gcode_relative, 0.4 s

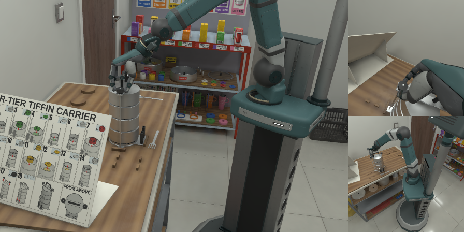R 499 -336 1148, 32 14 -94, 42 -91 0, 13, tips 13 26 124, 16 66 126, 7 43 67. Base. Camera 1325 459 1620, -74 -51 -45, -59 80 6

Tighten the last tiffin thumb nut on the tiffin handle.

G91 G1 X2.4 Y1.5 Z0.4 A-7.1 B14.8 C19.8 S19.3
M100 (thumb) 0.6 -1.1 0.1
M100 (index) 0.0 2.8 0.0
M100 (middle) 0.0 0.0 4.2
